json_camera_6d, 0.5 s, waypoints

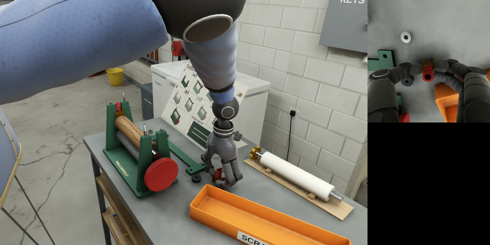R 114 191 867, -2 89 45, 57 38 -73, 21, tips 0 -23 158, 15 20 160, -15 20 160. Camera 581, 2 -89 -45
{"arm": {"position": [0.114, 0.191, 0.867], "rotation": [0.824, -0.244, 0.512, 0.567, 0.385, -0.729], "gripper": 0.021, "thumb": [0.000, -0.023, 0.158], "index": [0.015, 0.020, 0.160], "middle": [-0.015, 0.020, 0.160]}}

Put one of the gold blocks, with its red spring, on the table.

{"arm": {"position": [0.114, 0.187, 0.865], "rotation": [0.824, -0.243, 0.512, 0.567, 0.385, -0.729], "gripper": 0.025, "thumb": [0.000, -0.026, 0.158], "index": [0.015, 0.024, 0.160], "middle": [-0.015, 0.022, 0.160]}}
